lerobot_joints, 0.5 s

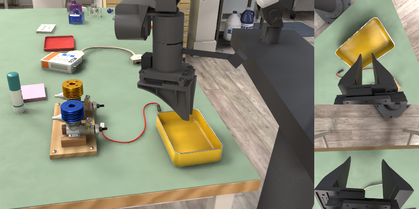R joints 0 27 94 59 87 -3, 397 -295 59, 0 4 -100, -6 100 4, 75. L joints 11 33 81 69 93 -9, 412 250 78, -4 5 -100, 34 94 4, 24. Camera 505 824 435, -5 -86 -51, -100 3 4
{"right_j1.pos": 0.0, "right_j2.pos": 26.7, "right_j3.pos": 93.7, "right_j4.pos": 59.3, "right_j5.pos": 87.5, "right_j6.pos": -3.4, "right_grip.pos": 100, "left_j1.pos": 10.6, "left_j2.pos": 32.5, "left_j3.pos": 81.0, "left_j4.pos": 69.2, "left_j5.pos": 92.7, "left_j6.pos": -9.5, "left_grip.pos": 32}

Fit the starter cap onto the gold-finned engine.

{"right_j1.pos": 0.0, "right_j2.pos": 26.7, "right_j3.pos": 93.7, "right_j4.pos": 59.3, "right_j5.pos": 87.5, "right_j6.pos": -3.4, "right_grip.pos": 100, "left_j1.pos": 19.7, "left_j2.pos": 39.0, "left_j3.pos": 69.8, "left_j4.pos": 76.1, "left_j5.pos": 96.3, "left_j6.pos": -19.1, "left_grip.pos": 32}
